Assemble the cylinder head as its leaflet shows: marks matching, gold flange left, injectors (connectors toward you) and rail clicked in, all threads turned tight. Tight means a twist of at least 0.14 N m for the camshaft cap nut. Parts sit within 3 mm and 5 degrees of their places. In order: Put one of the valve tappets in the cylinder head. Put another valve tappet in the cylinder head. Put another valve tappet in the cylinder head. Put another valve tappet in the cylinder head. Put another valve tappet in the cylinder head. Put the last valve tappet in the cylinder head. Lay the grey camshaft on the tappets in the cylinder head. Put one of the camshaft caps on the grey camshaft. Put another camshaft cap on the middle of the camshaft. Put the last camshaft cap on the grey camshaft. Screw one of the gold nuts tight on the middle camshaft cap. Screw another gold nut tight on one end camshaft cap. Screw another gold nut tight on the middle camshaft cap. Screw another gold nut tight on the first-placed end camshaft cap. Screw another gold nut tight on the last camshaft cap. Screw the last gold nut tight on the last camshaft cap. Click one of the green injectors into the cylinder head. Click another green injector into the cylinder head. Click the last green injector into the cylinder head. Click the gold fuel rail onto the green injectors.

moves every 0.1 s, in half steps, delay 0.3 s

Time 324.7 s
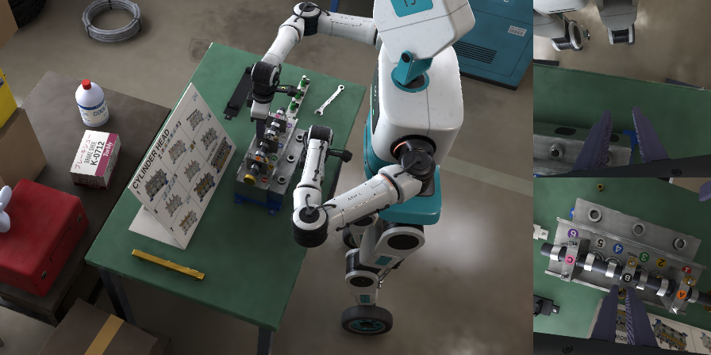C556 R511891549499600500453499412012e544833616 L550905507500600501495501400032e540829432

hold
hold
R500500500500504500512
hold
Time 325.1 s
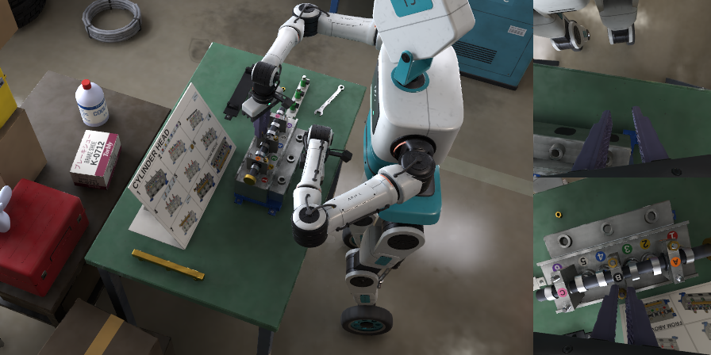C556 R511891549499600500430499428012e544834616 L550905507500600501495501400032e540829432

hold
hold
hold
hold
R500498500 L501500503
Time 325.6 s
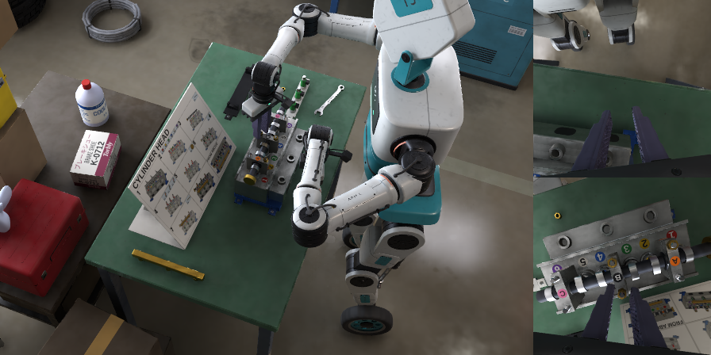C556 R511891549499600500429499429024e544834616 L550905507500600501495501400032e540829432

R500486500 L503504514497500501500
R500472500500496500500 L508508531
R499462502500484500500 L515514557498502499500
R502458507500468500508 L522520583500506500500
R504462519500444500500e503464516 L527526604502508501500
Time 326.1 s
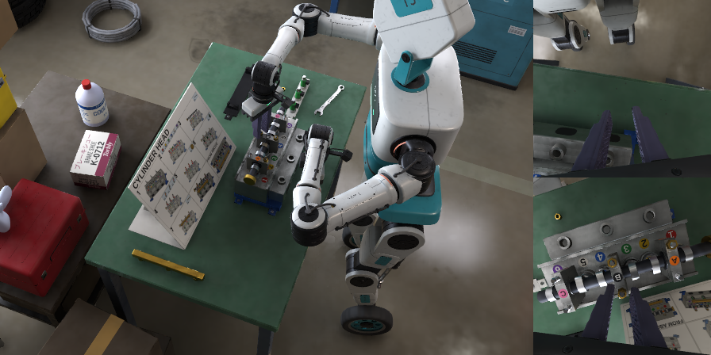C556 R511888549499600500430499429024e544832616 L551906510499600500495500400032e537830437

R508472531500422500500e510462530 L531530616502510501500
R510484542500410500500 L533532622500514500500
R511496551500406500500 L532534619500516500500e502524629
R512508558500408500500 L529538609503520499500e513522612
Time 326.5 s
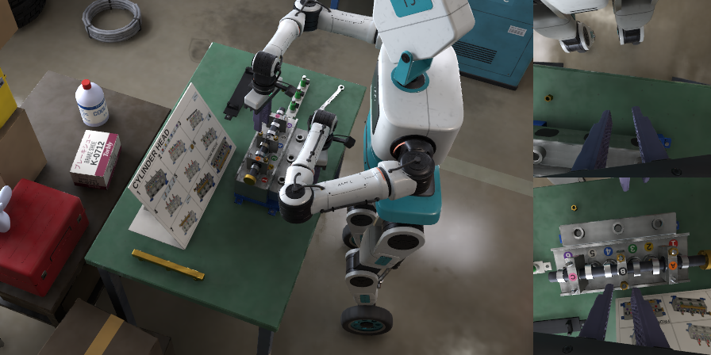C556 R512881551499600500456500410032e545825619 L555911528500600499491499400032e530836462

R513514561500410500500 L526542595504520500500
R515518563501410498500 L517546568502518501500
R516520566501412498500 L510546542502516501500
R515524568500414500500 L504538519
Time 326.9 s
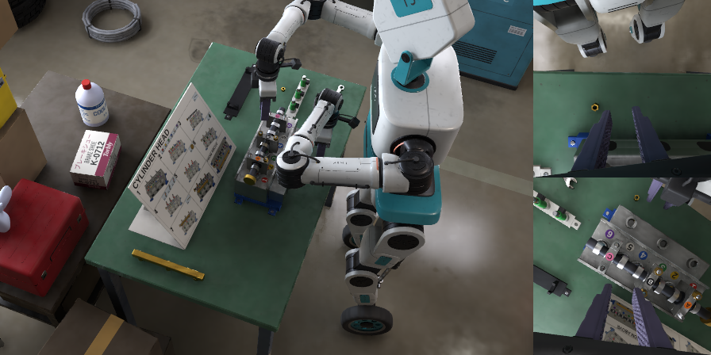C556 R514880563499600499523499403032e550826631 L562919553500600499478499403032e533841488

R514526570500414500500 L500528504
R516528570500416500500 L498514499502502501500
R516530570500416500500
R515530568502414501500 L500500500
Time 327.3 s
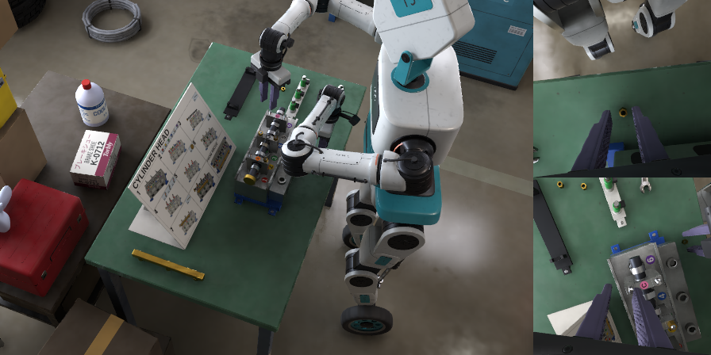C556 R517885578499600499578500438032e559829643 L564928561500600499469499405032e535846494

R515530568503414499500
R516530566501414498500
R515530563500414500500
R513530561500412500500
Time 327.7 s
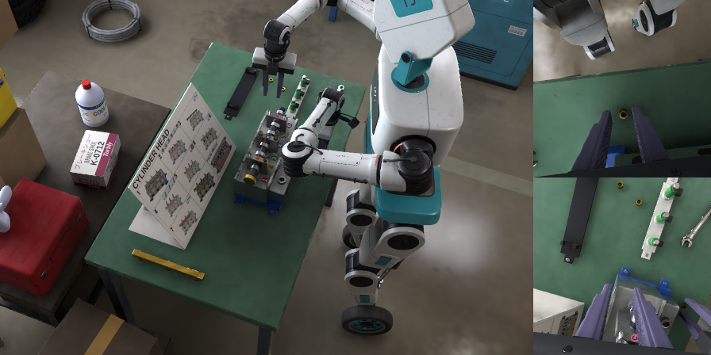C556 R521892595500600499600500505032e570832652 L564929561500600500468500405032e535846493

R512528558500410500500
R511526551500410500500
R510526542502412501500
R506522530502424501500
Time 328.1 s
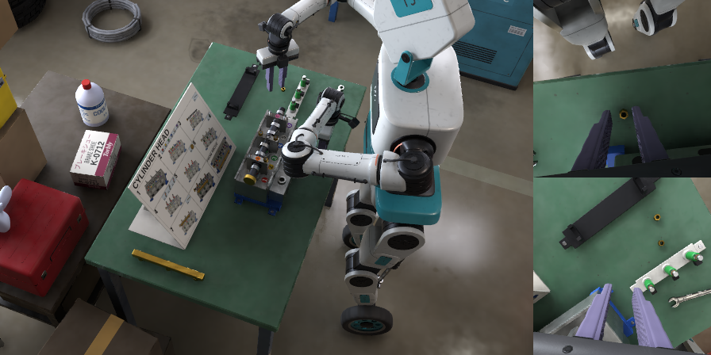C556 R524899608501600499575500566032e580833659 L564929561500600500468500405032e535846493

R506516519500440500500
R502512511500458500500
R500510504502476501500
R499506502502490501500
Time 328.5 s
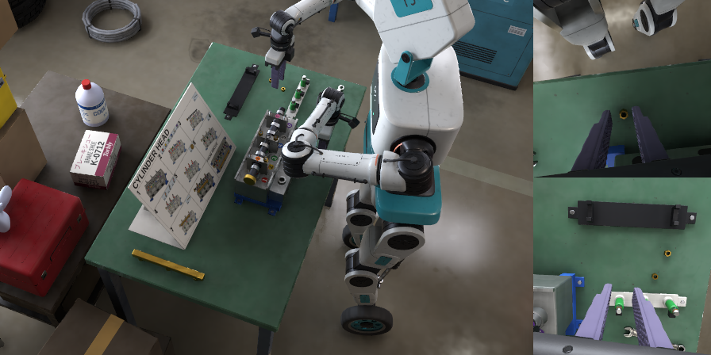C556 R526903615501600500533500595032e585834661 L564929561500600500468500405032e535846493

R500502500500496500500
hold
hold
L499508497500496500500
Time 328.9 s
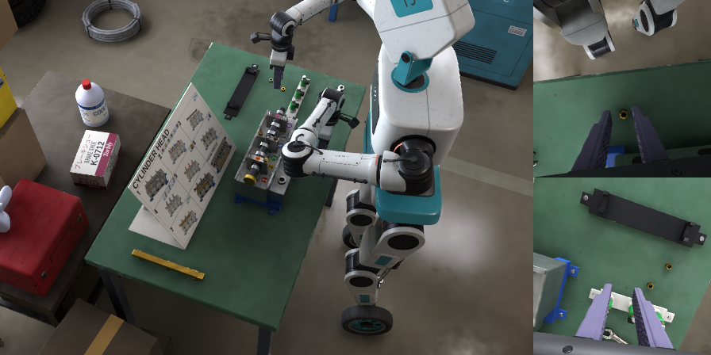C556 R526905616500600500517500599032e585835661 L564929561500600500468500405032e535846493

L497514497501492498500
L497512497
L498508499
L500506500
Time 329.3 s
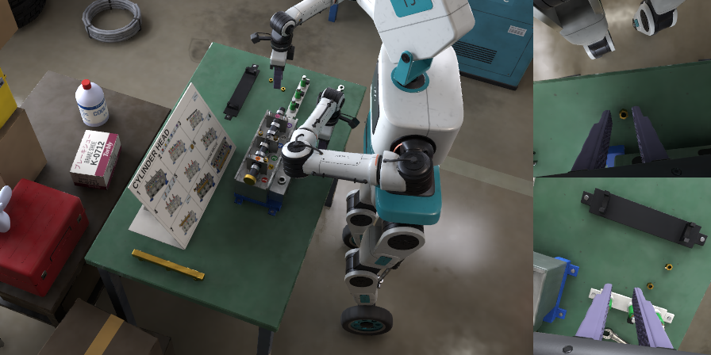C556 R526905616500600500517500599032e585835661 L564930560500600500471500404032e536847493

L500504500
L500502500
hold
L500500500500500500468
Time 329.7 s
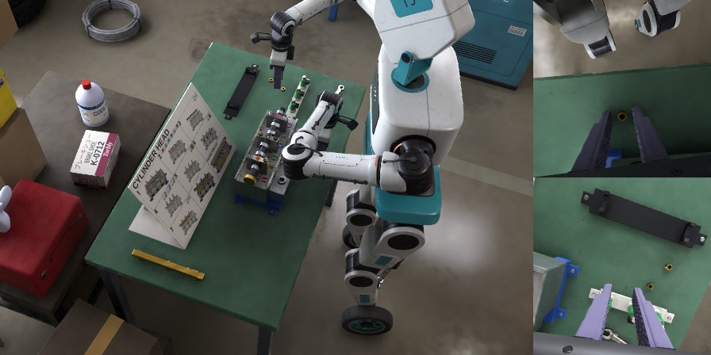C556 R526905616500600500517500599032e585835661 L564932560500600500472500404032e536848492

hold
hold
hold
hold
hold
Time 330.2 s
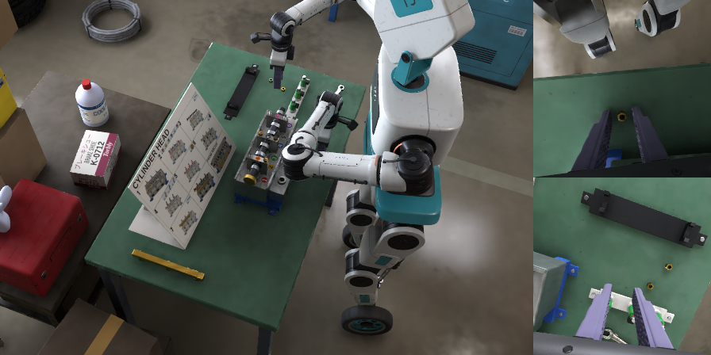C556 R526905616500600500517500599032e585835661 L564932560500600500472500404020e536848492

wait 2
L500486500500498500500
L500468500500496500500
L498442499500484500500
L494422498500468500500
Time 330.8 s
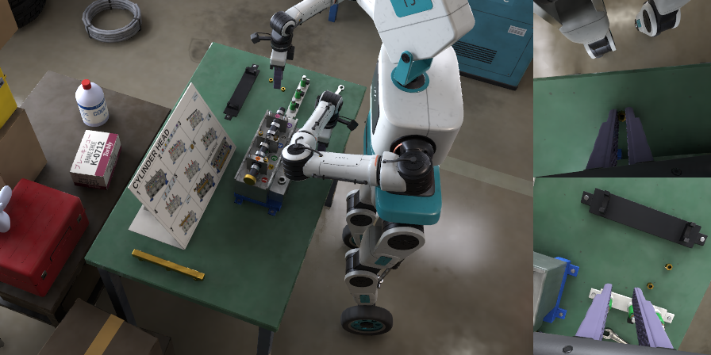C556 R526905616500600500517500599032e585835661 L564931560500600500472500404012e536847492

L491416495500446500500
L485418490500428500500
L475428486498418499500e490470481
L470438484498412499500e491472479
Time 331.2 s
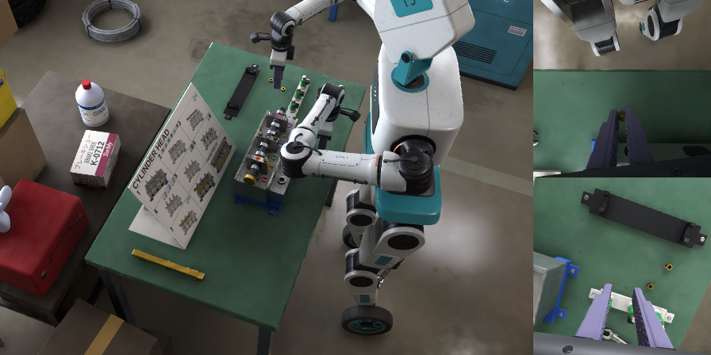C556 R526905616500600500517500599032e585835661 L563918560500600501490501401012e533841490

L466448483498408499500e491478473
L463454480500408500500
L457460477500408500500
L453466476498408499500
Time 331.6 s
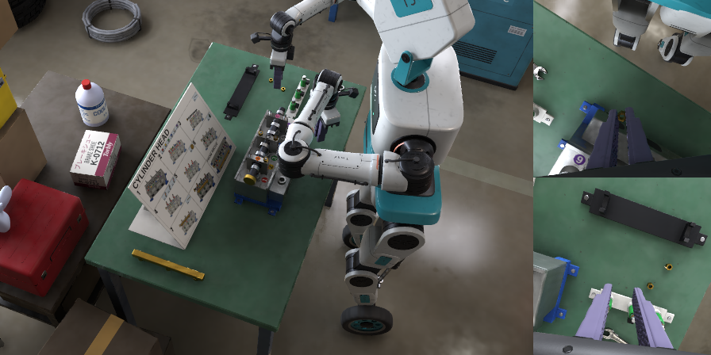C556 R526905616500600500517500599032e585835661 L557902557500600501551501414012e531836485

L452470475498406499500
L450472473500406500500
L449476472500408500500
L447478471500408500500e498482467
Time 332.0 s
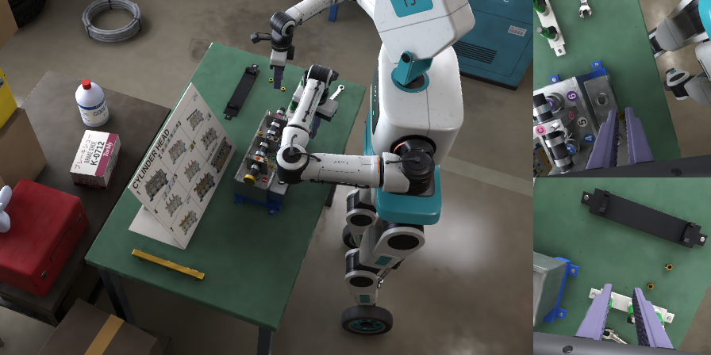C556 R526905616500600500517500599032e585834661 L548894552500600500594500467012e530833478

L447480471500408500500e499484470
L447482471500408500500e500490472
L447484471500408500500
L447486471499408502500
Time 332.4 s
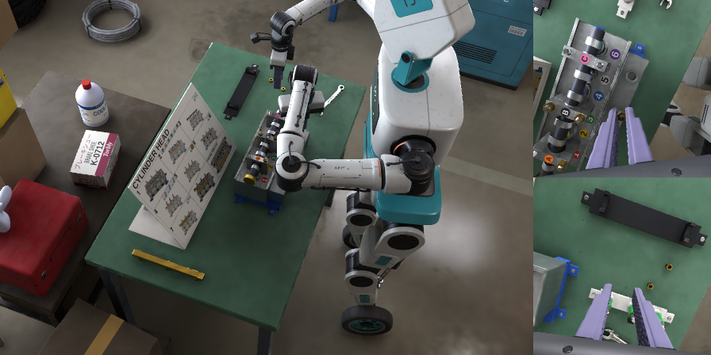C556 R526905616500600500517500599032e585834661 L535888545500600501590500544012e529830470

L447488471497406501500
L447488471500406500500
L450488473500406500500
L452490473499404502500e501492485
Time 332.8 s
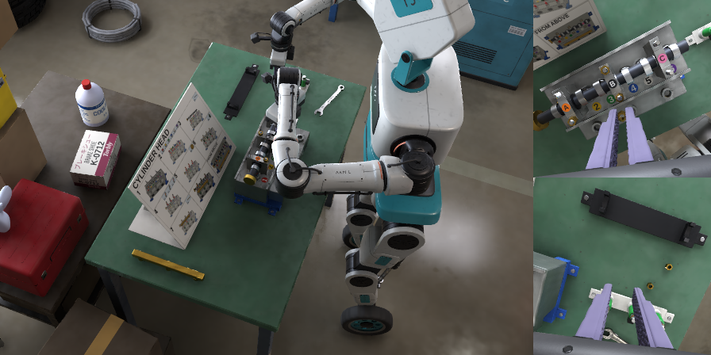C556 R526905616500600500517500599032e585834661 L525885539499600500548500588012e530829465

L453494476499402502500e502492484
L457496477502402501500e501490485
L461496479500402500500e501496492
L465496480500402500500e501498492
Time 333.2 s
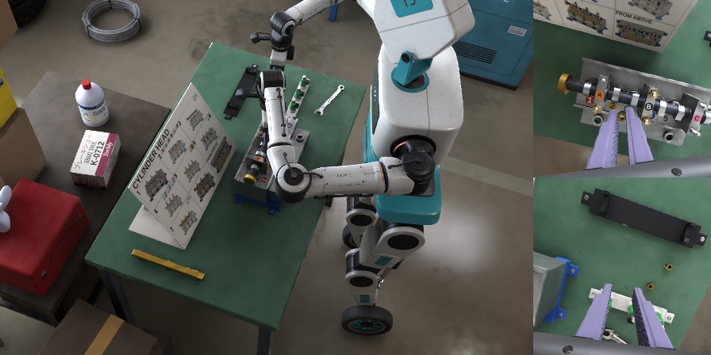C556 R526905616500600500517500599032e585834661 L514883533500600499477501597012e530828461

L473502486499410502500
L480504490499422502500
L489506494500440500500
L494510498500460500500
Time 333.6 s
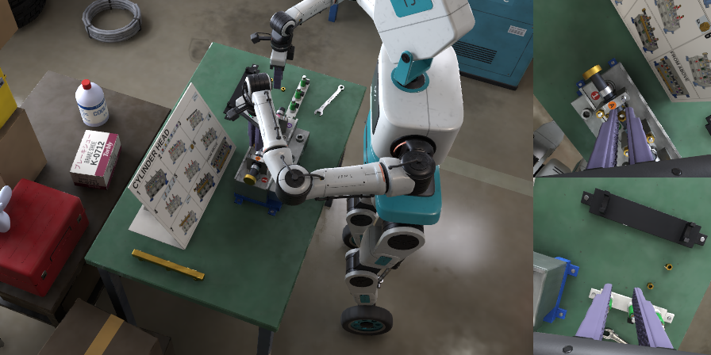C556 R526905616501600500517500599032e585835661 L506882529500600499417500556012e530827459

L498516499500480500500
L500518500
L500512500500498500500
hold
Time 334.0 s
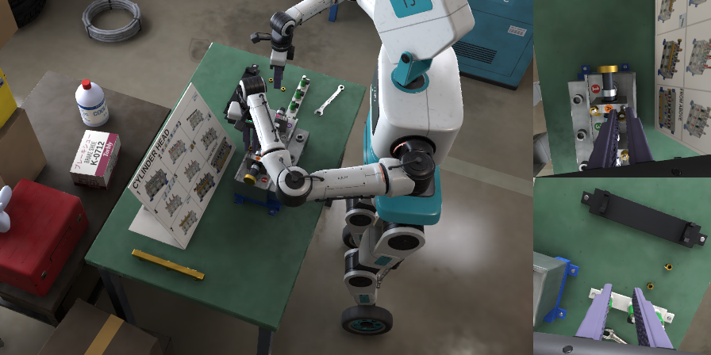C556 R526905616500600500517500599032e585835661 L504884528500600499402500520012e530829459

hold
hold
L500504500
L500508500502500501500
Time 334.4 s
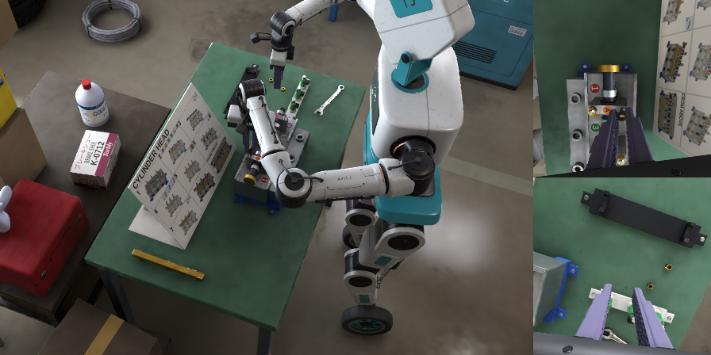C556 R526905616500600500517500599032e585835661 L504886528500600499402500518012e530830459

L501514498
L501516498
L500516500
L500512500
L500506500
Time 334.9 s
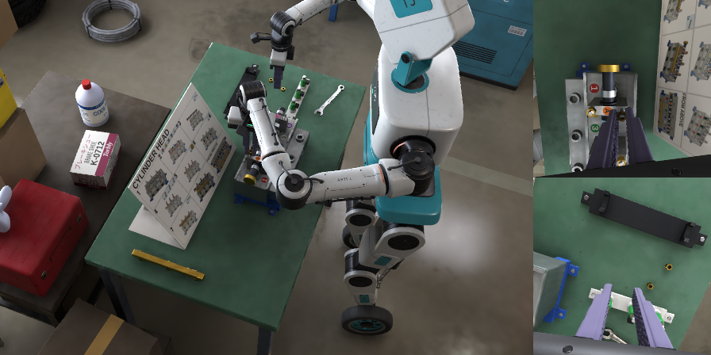C556 R526905616500600500517500599032e585835661 L504888528500600500402500518012e531832458

hold
hold
L500504500500548500500
L500504500500598500500e500496500
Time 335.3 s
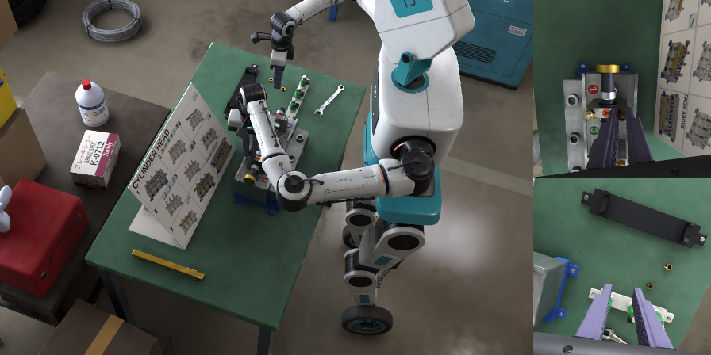C556 R526905616500600500517500599032e585835661 L504890528500600500402500518012e531832458

L500504500500616500500
L500504500500616500500
L500504500500616500500e501496498
L500504500500616500500
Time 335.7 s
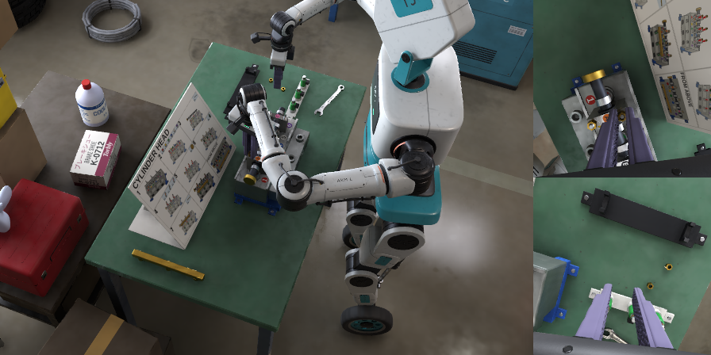C556 R526905616500600500517500599032e585834661 L504890528500600500428500569012e531831458

L500504500500616500500
L500504500500616500500
L500504500500616500500e500492496
L500504500500614500500
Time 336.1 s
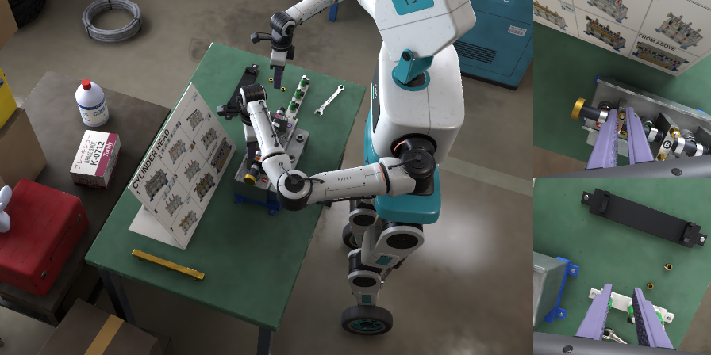C556 R526905616501600500517500599032e585833661 L504890528500600500517500599012e531831458

L500504500500614500500
L500504500500616500500
L500502500500616500500e500494500
L500500500500616500500
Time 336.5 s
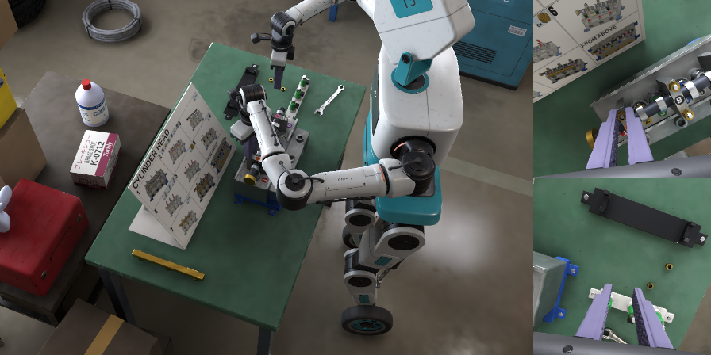C556 R526905616500600500517500599032e585835661 L504890528500600500580500560012e531830458

L500500500500616500500
L500500500500616500500
L500500500500616500500e500496500
L500500500500616500500
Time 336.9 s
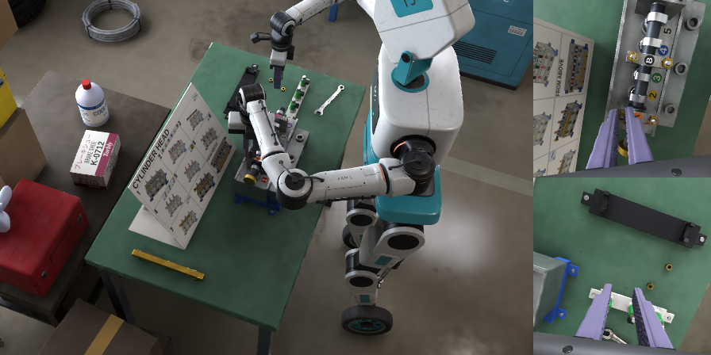C556 R526905616500600500517500599032e585834661 L504890528500600500597500476012e530829458

L500500500500614500500
L500500500500614500500
L500500500500616500500e500494500
L500500500500616500500
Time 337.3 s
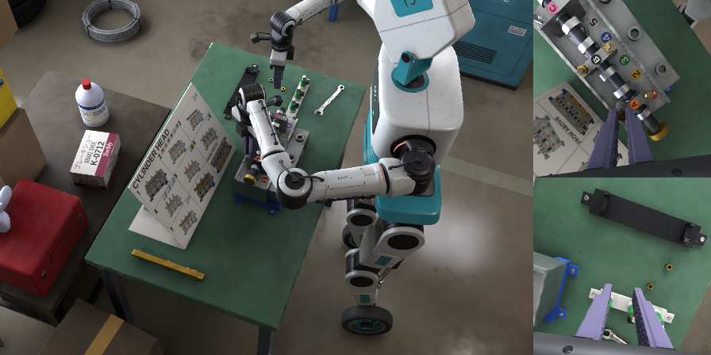C556 R526905616500600500517500599032e585834661 L504890528500600500545500411012e530829458

L500500500500614500500
L500500500500606500500
L500500500500568500500
hold
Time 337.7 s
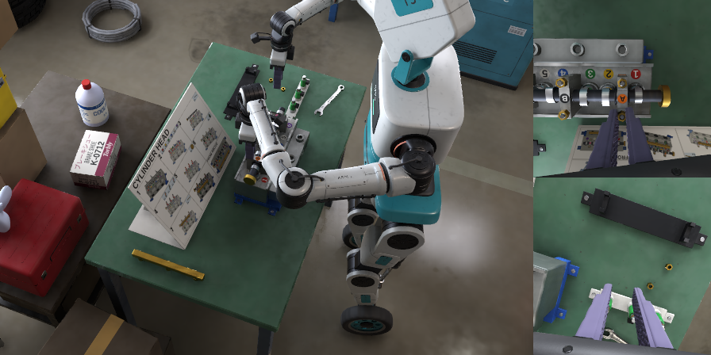C556 R526905616500600500517500599032e585834661 L504890528500600500460500408012e530828458

L500500500500504500500
hold
hold
L500500500500500500510
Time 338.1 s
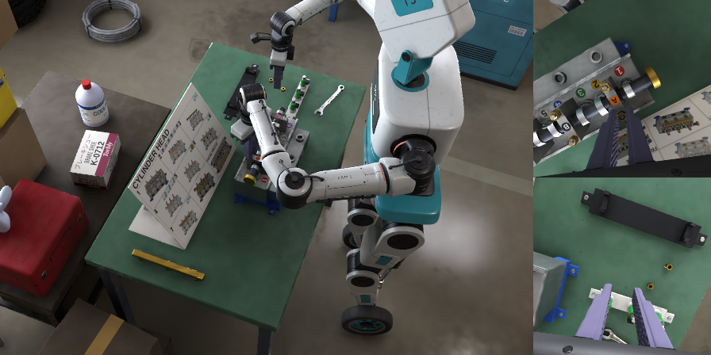C556 R526905616500600500517500599032e585834661 L504890528500600500435500424012e530828458

L500500500500500500509
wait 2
L500500500500492500500
L500500500500452500500e500496500
L500500500500408500500
L500500500500388500500e499498497
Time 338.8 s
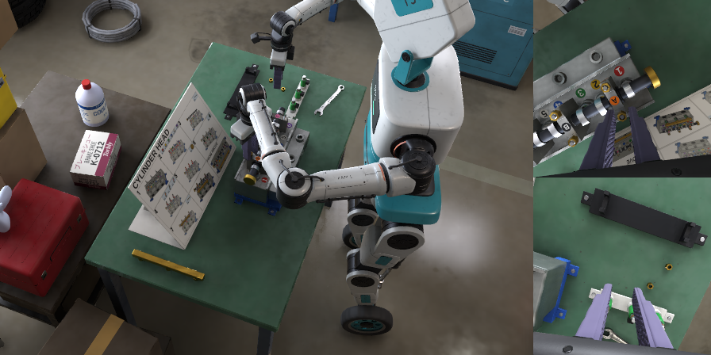C556 R526905616500600500517500599032e585834661 L504890528500600500436500423021e530829458

Re498506499 L500500500500386500500
L498498499500384500500
L500498500500384500500
L503504499500384500500
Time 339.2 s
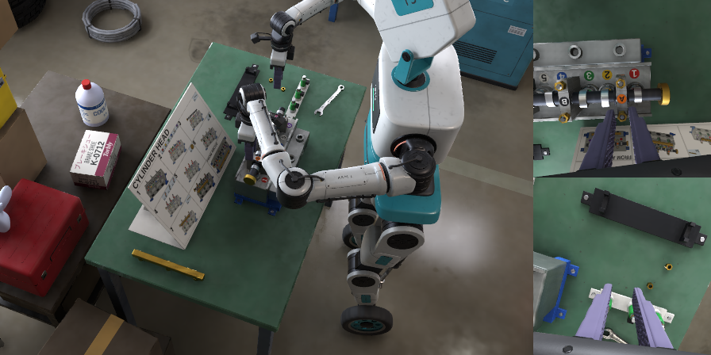C556 R526905616501600500517500599032e585835661 L504890528500600500497500400021e530828458

L500500500500384500500
L500500500500384500500
L500500500500386500500e499500502
L500500500498386499500
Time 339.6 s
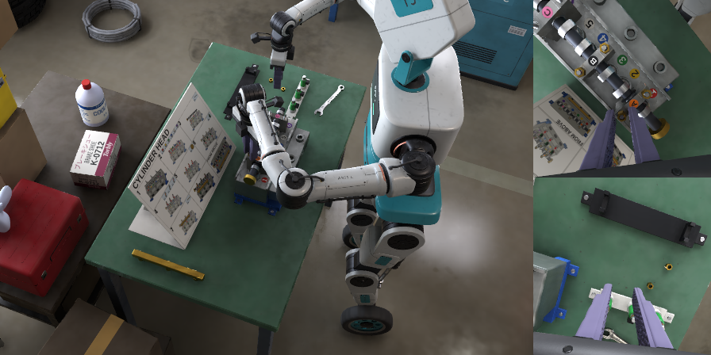C556 R526905616500600500517500599032e585834661 L504890528500600500582500442021e531829458

L500498500498384499500
L500500500500384500500e499500502
L500500500500384500500
L500500500500384500500
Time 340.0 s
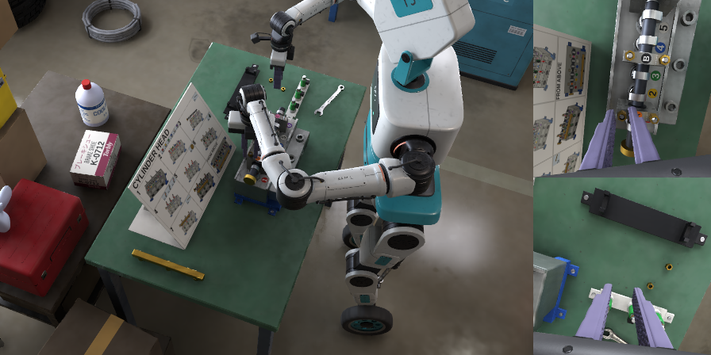C556 R526905616501600500517500599032e585834661 L504890528500600500599500514021e530829458

L500500500500384500500
L500500500500386500500e501502498
L500500500500386500500
L500500500500384500500
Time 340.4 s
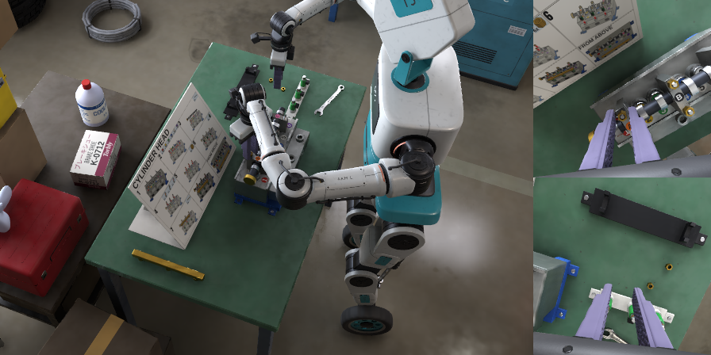C556 R526905616500600500517500599032e585834661 L504890528500600500543500590021e530830458

L500500500500384500500e501502498
L500498500500384500500
L500500500500384500500
L500500500502384501500e500504500
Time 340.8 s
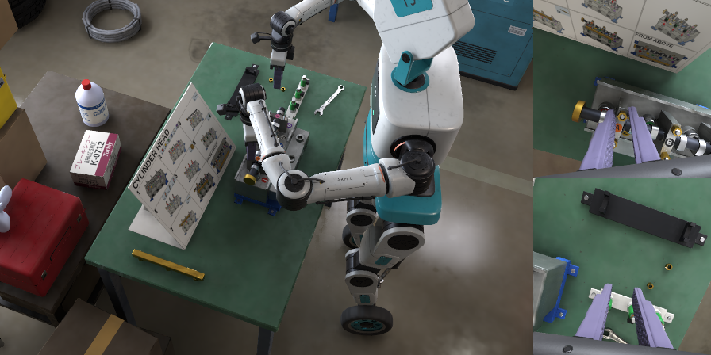C556 R526905616500600500517500599032e585834661 L504890528500600500458500591021e531831458

L500500500502394501479
L500500500500434500500
L500502500500476500500
hold
